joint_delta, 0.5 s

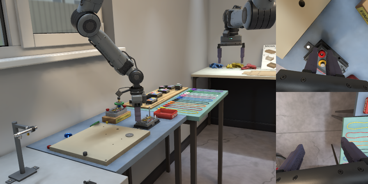R joints 16 -5 -17 81 -1 -98 19, 508 -95 1100, 0 0 -100, 0 100 0, 94. L joints -7 31 -30 72 -32 -44 -5, 260 314 849, 0 0 -100, 91 42 1, 24. Torso joints 763. Base. Camera -828 -188 1239, 89 40 -21, 40 -91 -6

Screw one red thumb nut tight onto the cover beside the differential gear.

L432382696505556424789500 B500500500
